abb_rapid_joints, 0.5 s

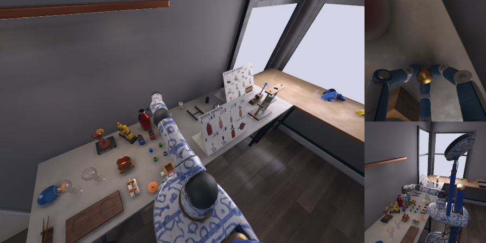R joints 1 79 -28 37 31 64 44, 716 -111 15, 7 0 -100, 44 -90 3, 21, tips 0 -20 146, 15 8 147, -16 9 146. Torso joints 587. Base. Camera 7 109 789, 56 -35 -75, -53 -85 0
MoveAbsJ [1.5,79.4,-28.0,36.6,31.1,64.2,44.5], vmax, fine, tool0;
g_MoveTo 20.5;
Set_thumb [0.0,-19.8,146.1];
Set_index [15.1,8.3,146.5];
Set_middle [-15.5,8.7,146.2];
Set_torso [586.6];
Set_base [0.0,0.0,0.0];

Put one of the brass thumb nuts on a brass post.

MoveAbsJ [1.5,72.9,-29.9,39.0,31.9,69.4,35.0], vmax, fine, tool0;
g_MoveTo 6.0;
Set_thumb [0.0,-11.6,142.6];
Set_index [3.8,2.0,140.9];
Set_middle [-5.3,2.4,140.7];
Set_base [0.1,0.1,0.0];
